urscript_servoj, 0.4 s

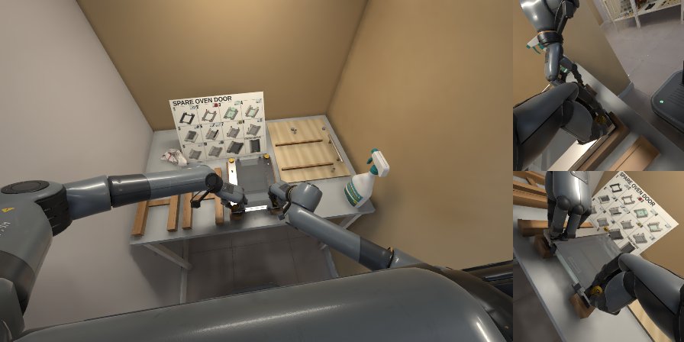R joints -2 38 -44 107 7 -45 32, 453 -140 49, 0 1 -100, 92 39 0, 13, tips 16 32 123, 25 62 125, 6 61 124, -14 42 57. L joints 55 41 -88 91 99 -37 -59, 455 27 49, 0 0 -100, 21 98 0, 13, tips 18 -32 123, 25 -61 125, 6 -61 124, -13 -42 57. Torso joints 845. Base. Camera 121 -12 759, 57 -8 -82, -14 -99 0
servoj([-0.0309, 0.6693, -0.7758, 1.8761, 0.1174, -0.7904, 0.5628]) # right
rq_move(221) # right
set_thumb([0.016, 0.032, 0.123]) # right
set_index([0.025, 0.062, 0.125]) # right
set_middle([0.006, 0.061, 0.124]) # right
set_ring([-0.014, 0.042, 0.057]) # right
servoj([0.9554, 0.7236, -1.5302, 1.5888, 1.7300, -0.6387, -1.0283]) # left
rq_move(221) # left
set_thumb([0.018, -0.032, 0.123]) # left
set_index([0.025, -0.061, 0.125]) # left
set_middle([0.006, -0.061, 0.124]) # left
set_ring([-0.013, -0.042, 0.057]) # left
set_torso([0.845])
set_base([0.000, 0.000, 0.0000])

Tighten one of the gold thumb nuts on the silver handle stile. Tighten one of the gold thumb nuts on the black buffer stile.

servoj([-0.1679, 0.2765, -0.6570, 1.7671, -0.4382, -1.0963, 1.0590]) # right
rq_move(255) # right
set_thumb([0.020, 0.052, 0.116]) # right
set_index([0.024, 0.051, 0.121]) # right
set_middle([0.006, 0.053, 0.120]) # right
set_ring([-0.013, 0.042, 0.056]) # right
servoj([0.9897, 0.4975, -1.4251, 1.2671, 1.8784, -1.1599, -1.7118]) # left
rq_move(255) # left
set_thumb([0.018, -0.049, 0.117]) # left
set_index([0.024, -0.052, 0.122]) # left
set_middle([0.006, -0.052, 0.121]) # left
set_ring([-0.013, -0.041, 0.058]) # left
